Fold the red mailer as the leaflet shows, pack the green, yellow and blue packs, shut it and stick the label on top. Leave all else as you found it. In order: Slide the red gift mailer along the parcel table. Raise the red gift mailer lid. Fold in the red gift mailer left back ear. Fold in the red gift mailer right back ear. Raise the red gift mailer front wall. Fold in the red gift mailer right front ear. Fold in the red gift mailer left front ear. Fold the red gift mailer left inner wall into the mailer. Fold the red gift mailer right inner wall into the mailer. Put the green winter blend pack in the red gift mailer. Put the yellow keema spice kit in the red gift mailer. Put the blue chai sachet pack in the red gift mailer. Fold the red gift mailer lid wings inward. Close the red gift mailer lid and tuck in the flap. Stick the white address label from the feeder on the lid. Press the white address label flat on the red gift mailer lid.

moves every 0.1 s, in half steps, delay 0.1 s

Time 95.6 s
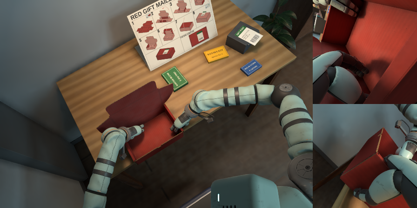C565 R495755334484599497415484450007t513530604i518548604m504550604e589697337 L444755331474594522416489447047t512489604i517433605m502427608e426706240

R471500547500498500500i500496499m500498500 L470504544
R471500545500498500500 L470504543501498503500
R471500545 L468504544501496503500
R471500545502498501500t500505499 L468504542
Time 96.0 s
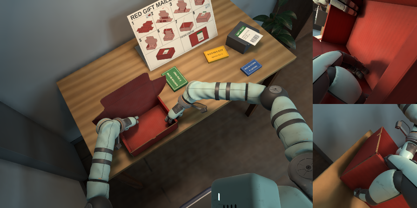C565 R488755346484599496416484448006t513530604i518548605m504549605e579698337 L437755342473594522417489445044t512489604i518433605m503432605e432703250

R481496529503498499500t500502500i500499500m500499500 L480504527
R492490510504500495500t500499500i500501500m500501500e480484503 L493502508i501498500
R498486499505500493500 L503490491
R499486497504500495500t500499500i500502500m500502500 L512472479500498500500
